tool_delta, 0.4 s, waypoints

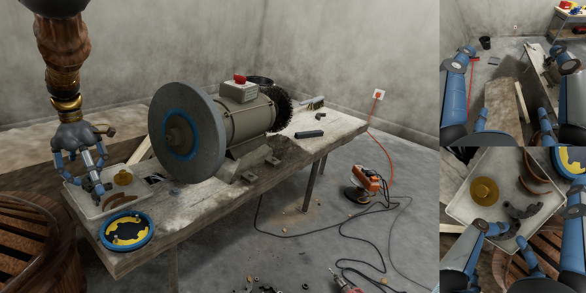R -361 536 724, 13 99 -11, -78 3 -63, 29, tips 0 -25 179, 141 0 162, 0 24 179, -146 0 157. L -653 -147 1238, 75 50 44, 66 -66 -37, 195, tips 0 110 179, 110 0 179, 0 -110 179, -110 0 179. Base. Camera 579, 4 48 88, 100 -8 0

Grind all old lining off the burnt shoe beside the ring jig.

R509502512502504475499t500500500i505500496m500500500r500500500 L500500500 B500500500
